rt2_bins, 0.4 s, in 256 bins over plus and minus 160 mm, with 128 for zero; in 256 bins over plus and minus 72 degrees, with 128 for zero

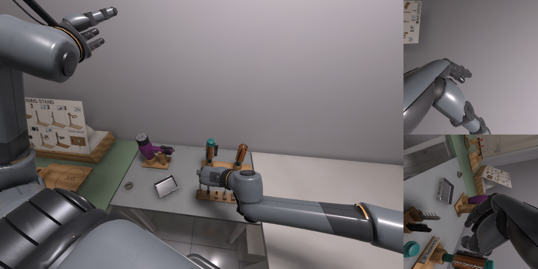R 414 145 212, 58 26 -77, -37 93 3, 17, tips 17 30 123, 25 64 125, 6 63 124, -13 40 66. L 428 479 703, 98 2 17, -4 -95 32, 96, tips 17 13 122, 29 -106 123, 6 -107 125, -18 -107 121. Base. Camera 123 36 758, 64 32 -70, 44 -90 0

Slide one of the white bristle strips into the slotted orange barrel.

0 97 142 74 125 131 140 209 128 128 128 128 128 128 128 128 128 128 128 128 128 128 128 128 128 128 0 128 128 128 128 128 128 128 128 128 128 128 128 128 128 128
